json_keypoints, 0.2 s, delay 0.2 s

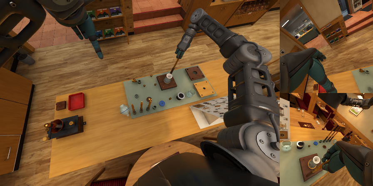R 498 -543 273, 0 -1 -100, -38 93 -1, 4, tips 15 36 124, 24 55 126, 6 55 126, -10 40 62. L 531 -39 564, 0 0 -100, -100 0 0, 96, tips 15 12 123, 21 -106 124, 4 -106 125, -13 -107 122. Head -31 67. Camera 210 -30 794, 33 -20 -92, -52 -86 0
{"right": {"points": [498.3, -542.1, 392.6, 502.4, -554.4, 272.7, 493.3, -532.2, 272.5], "thumb": [15.0, 35.6, 124.5], "index": [24.1, 54.7, 125.5], "middle": [5.8, 54.7, 125.5], "ring": [-9.9, 40.4, 62.4]}, "left": {"points": [531.3, -38.7, 683.7, 473.3, -38.7, 563.7, 589.3, -38.6, 563.7], "thumb": [15.1, 12.0, 123.1], "index": [21.1, -105.7, 124.2], "middle": [4.0, -106.2, 125.3], "ring": [-12.5, -106.9, 121.6]}, "head": [-0.541, 1.171]}

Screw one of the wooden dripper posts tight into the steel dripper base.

{"right": {"points": [498.2, -542.3, 392.4, 495.2, -553.1, 272.6, 498.8, -533.4, 272.3], "thumb": [16.0, 47.3, 120.8], "index": [22.1, 49.6, 123.4], "middle": [5.6, 48.8, 122.8], "ring": [-9.9, 40.9, 58.1]}, "left": {"points": [531.2, -38.6, 683.7, 473.2, -38.7, 563.7, 589.2, -38.6, 563.7]}}
